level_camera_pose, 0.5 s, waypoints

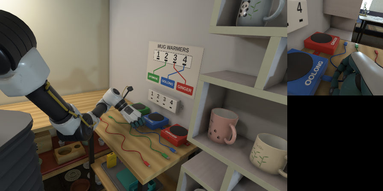R 27 454 758, 48 85 21, 61 -15 -78, 0, tips 18 38 107, 19 50 108, 7 46 63, -10 44 55, -22 42 51. Base. Camera 472, 3 35 94, 100 -8 0
R507613439548585521561485422000t500500500i500500500m500500500r500500500l500500500 B500500500

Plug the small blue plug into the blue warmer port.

R509614441548585521561485422000t503519487i504482485m500500499r500499500l501499500
